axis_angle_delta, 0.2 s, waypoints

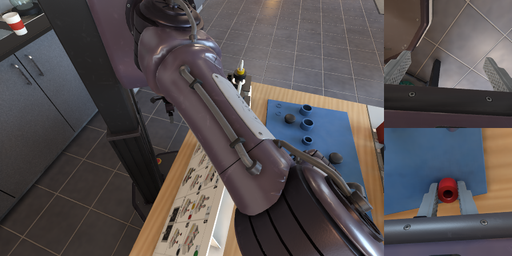R 317 -375 805, 0 0 -100, -60 -80 0, 27. L 60 330 544, 0 0 -100, 0 100 0, 110. Base. Camera 58 -538 1478, 9 62 -78, 98 -19 -3

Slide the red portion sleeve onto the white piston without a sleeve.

right position: 0.0 0.0 3.0; rotation: 0.91 -0.24 -0.32 0.2; gripper: 2.1
left position: 0.0 0.1 -0.1; rotation: -0.71 -0.70 0.05 0.1
base: 0.0 0.0 0.0
